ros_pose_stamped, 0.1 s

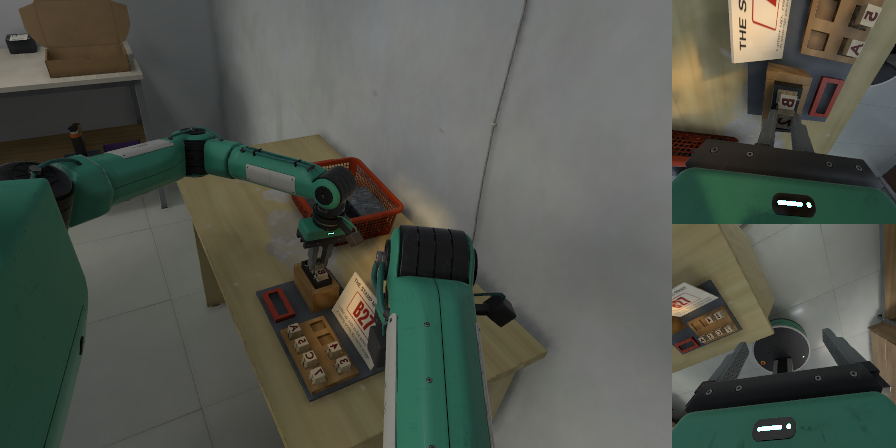R 552 -125 295, 0 0 -100, 0 -100 0, 110. L 555 336 110, -12 7 -99, -97 -23 10, 21. Camera 374 -409 780, 23 78 -59, 97 -24 5
right_pose: {position: {x: 0.5518, y: -0.1245, z: 0.2949}, orientation: {x: 1.000, y: 0.000, z: -0.001, w: 0.001}}
right_gripper: {position: 0.1100}
left_pose: {position: {x: 0.5545, y: 0.3362, z: 0.1100}, orientation: {x: 0.780, y: -0.622, z: -0.069, w: 0.009}}
left_gripper: {position: 0.0208}

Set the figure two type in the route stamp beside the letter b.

right_pose: {position: {x: 0.5518, y: -0.1246, z: 0.2950}, orientation: {x: 1.000, y: 0.000, z: 0.000, w: 0.000}}
left_pose: {position: {x: 0.5565, y: 0.3354, z: 0.1095}, orientation: {x: 0.780, y: -0.622, z: -0.067, w: 0.008}}
left_gripper: {position: 0.0000}
